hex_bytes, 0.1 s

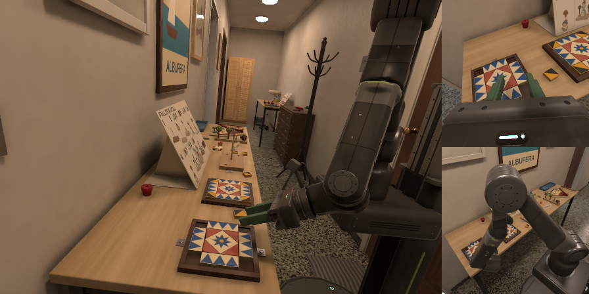R 96 316 480, -81 51 29, 38 7 92, 45. Camera 389, 3 29 96, 100 -9 0

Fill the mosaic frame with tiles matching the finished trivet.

81B854826751801887985
